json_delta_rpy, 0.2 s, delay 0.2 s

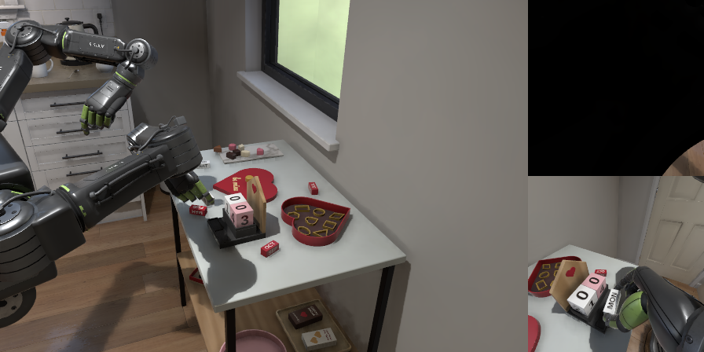R 510 -18 125, 55 -13 -82, -19 -98 3, 29, tips 15 16 124, 16 75 125, 6 45 62, -10 42 56, -22 42 51. L 337 214 297, -8 40 -91, 95 32 6, 37, tips 15 -11 125, 15 -83 126, 6 -43 74, -10 -40 66, -21 -39 59. Base. Camera -12 -853 709, 58 66 -47, 76 -65 2

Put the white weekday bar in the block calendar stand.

{"right": {"position": {"x": 5.9, "y": -1.1, "z": -14.2}, "rotation": {"roll": 0.3, "pitch": -0.7, "yaw": -1.7}, "grip": 0.14}, "left": {"position": {"x": 0.2, "y": -0.4, "z": 0.0}}}
